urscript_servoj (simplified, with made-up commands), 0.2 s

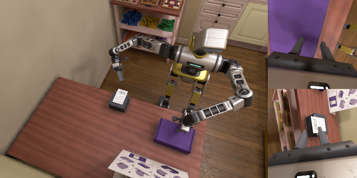R joints 124 126 -106 108 -59 73 -127, 314 -471 983, 66 51 -54, 60 7 80, 34. L joints 110 14 -113 73 -55 71 -40, 505 14 956, -4 -22 -98, -100 1 4, 53. Torso joints 356. Base. Camera 951 -96 2059, -47 -21 -86, -36 93 -3
right: servoj([2.1669, 2.2065, -1.8447, 1.8830, -1.0300, 1.2821, -2.2152])
right: rq_move(176)
left: servoj([1.9285, 0.2381, -1.9808, 1.2745, -0.9627, 1.2407, -0.6940])
left: rq_move(133)
set_torso([0.356])
set_base([0.000, 0.000, 0.0000])

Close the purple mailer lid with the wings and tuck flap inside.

right: servoj([2.1658, 2.2037, -1.8448, 1.8844, -1.0321, 1.2801, -2.2121])
left: servoj([1.8951, 0.2158, -1.9752, 1.2107, -0.9323, 1.2908, -0.7250])
left: rq_move(134)
